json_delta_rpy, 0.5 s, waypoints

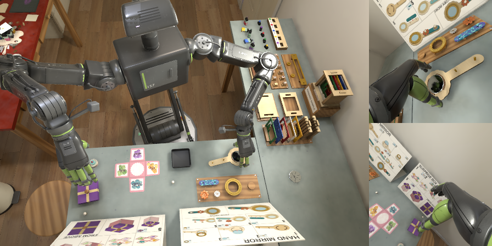R 411 -337 1221, -1 1 -100, 100 -5 -1, 96, tips 15 -12 123, 21 106 124, 4 106 125, -13 107 122, -28 104 102. L 489 250 833, 0 0 -100, -99 13 0, 95, tips 15 8 124, 24 -102 126, 6 -101 126, -10 -40 61, -22 -40 56. Base. Camera 711 -146 1940, -40 17 -90, 38 92 1

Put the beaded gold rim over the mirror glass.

{"right": {"position": {"x": -0.5, "y": 0.1, "z": 0.2}, "rotation": {"roll": -0.1, "pitch": 0.0, "yaw": 0.0}}, "left": {"position": {"x": 51.5, "y": -37.1, "z": 46.3}, "rotation": {"roll": 0.0, "pitch": 0.0, "yaw": -5.4}, "grip": 0.97, "thumb": {"thumb_x": 0.1, "thumb_y": -0.4, "thumb_z": 0.2}, "index": {"index_x": -0.1, "index_y": 0.6, "index_z": 0.3}, "middle": {"middle_x": -0.1, "middle_y": -0.6, "middle_z": 0.1}, "ring": {"ring_x": 0.0, "ring_y": -0.4, "ring_z": 3.5}, "little": {"little_x": 0.6, "little_y": 0.0, "little_z": 3.5}}, "base": {"forward": 0.0, "left": -0.1, "turn_left": 0.0}}
